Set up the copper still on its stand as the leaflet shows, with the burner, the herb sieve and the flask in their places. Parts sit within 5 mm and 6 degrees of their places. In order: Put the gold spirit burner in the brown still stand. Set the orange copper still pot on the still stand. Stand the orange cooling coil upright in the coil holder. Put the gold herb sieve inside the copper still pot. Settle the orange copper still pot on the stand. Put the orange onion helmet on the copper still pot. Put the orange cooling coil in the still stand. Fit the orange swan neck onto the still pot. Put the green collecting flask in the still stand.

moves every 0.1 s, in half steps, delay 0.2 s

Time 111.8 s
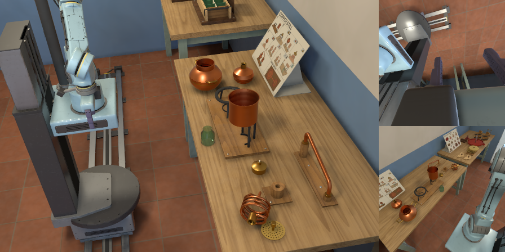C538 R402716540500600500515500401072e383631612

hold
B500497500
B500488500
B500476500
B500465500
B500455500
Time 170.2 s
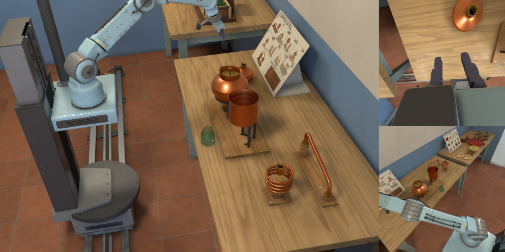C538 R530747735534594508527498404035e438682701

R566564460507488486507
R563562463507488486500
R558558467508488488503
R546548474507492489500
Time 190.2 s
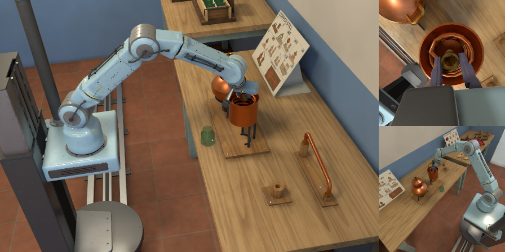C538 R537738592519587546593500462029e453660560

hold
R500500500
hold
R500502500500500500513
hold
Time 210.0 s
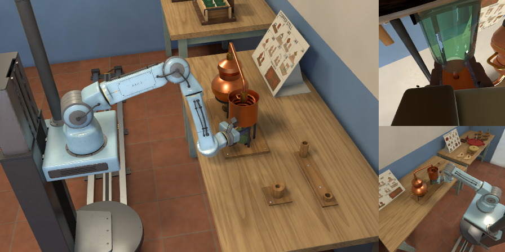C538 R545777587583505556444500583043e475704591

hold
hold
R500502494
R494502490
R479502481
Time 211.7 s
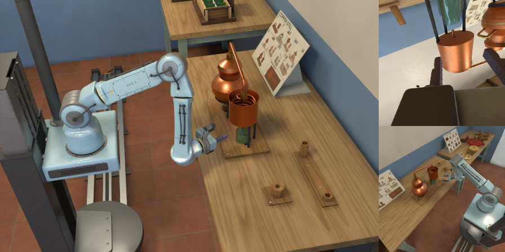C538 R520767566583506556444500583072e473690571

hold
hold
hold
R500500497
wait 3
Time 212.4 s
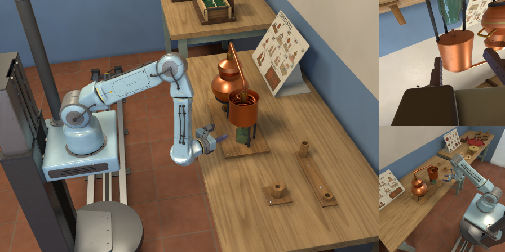C538 R521767566583506556444500583072e473690571

hold
hold
hold
hold
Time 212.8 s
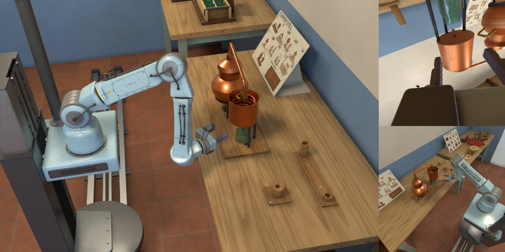C538 R521767566583506556444500583072e473690571

hold
hold
hold
hold
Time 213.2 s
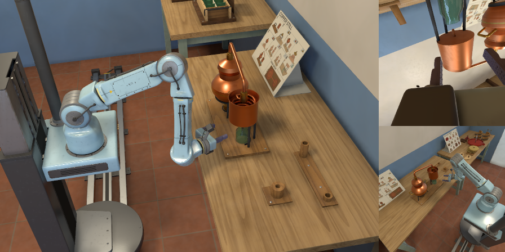C538 R521767566583506556444500583072e473690571

done
